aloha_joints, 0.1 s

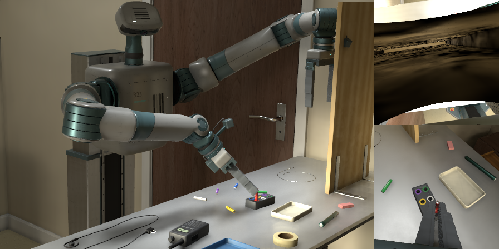R joints 96 43 -103 125 -122 44 -135, 602 -46 59, 43 54 -72, 78 -62 0, 7. L joints 128 39 -111 85 119 -97 42, 624 281 285, 0 0 -100, 0 -100 0, 128. Torso joints 652. Camera 1604 -1487 629, -64 74 -21, 75 66 2
[2.242, 0.674, -1.937, 1.477, 2.070, -1.697, 0.740, 1.00, 1.676, 0.753, -1.800, 2.178, -2.122, 0.769, -2.364, 0.06, 0.652]

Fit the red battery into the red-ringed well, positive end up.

[2.242, 0.673, -1.937, 1.477, 2.070, -1.697, 0.740, 1.00, 1.648, 0.751, -1.803, 2.175, -2.158, 0.765, -2.355, 0.00, 0.652]
